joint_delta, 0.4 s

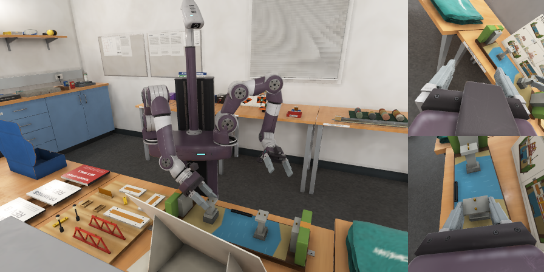R joints -27 28 40 91 119 39 25, 443 146 84, 25 74 -62, 95 -32 0, 55. L joints 100 22 44 123 -82 -67 13, 221 444 107, 89 22 -41, 38 -86 36, 94. Torso joints 643. Base. Camera 1240 256 651, -93 -14 -35, -14 99 -3

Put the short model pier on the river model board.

R501501502498502501497514 B500500500
